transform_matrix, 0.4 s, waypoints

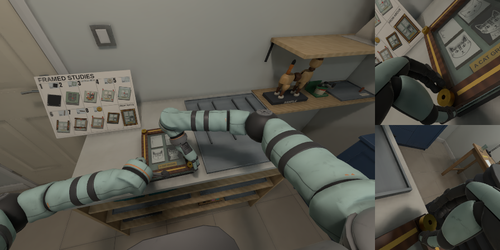R 390 -91 63, 0 0 -100, -89 -46 0, 32, tips 12 17 105, 21 62 105, 5 62 105. L 384 88 61, 0 0 -100, -98 -21 0, 32, tips 13 -17 105, 20 -62 106, 5 -61 105. Base. Head -12 42. Camera 107 -16 591, 68 -15 -72, -20 -98 1
right matrix: 0.462 -0.887 0.000 0.390 -0.887 -0.462 -0.003 -0.091 0.003 0.002 -1.000 0.063; gripper: 0.032; thumb: 0.012 0.017 0.105; index: 0.021 0.062 0.105; middle: 0.005 0.062 0.105
left matrix: 0.214 -0.977 -0.001 0.384 -0.977 -0.214 0.001 0.088 -0.001 0.001 -1.000 0.061; gripper: 0.032; thumb: 0.013 -0.017 0.105; index: 0.020 -0.062 0.106; middle: 0.005 -0.061 0.105
base: 0.000 0.000 0.000
head: -0.201 0.742

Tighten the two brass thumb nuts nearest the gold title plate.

right matrix: 0.456 -0.890 0.000 0.390 -0.890 -0.456 -0.003 -0.093 0.003 0.002 -1.000 0.061; gripper: 0.033; thumb: 0.013 0.017 0.105; index: 0.020 0.062 0.105; middle: 0.005 0.063 0.105
left matrix: 0.209 -0.978 -0.001 0.384 -0.978 -0.209 0.007 0.088 -0.007 0.000 -1.000 0.061; gripper: 0.033; thumb: 0.013 -0.016 0.105
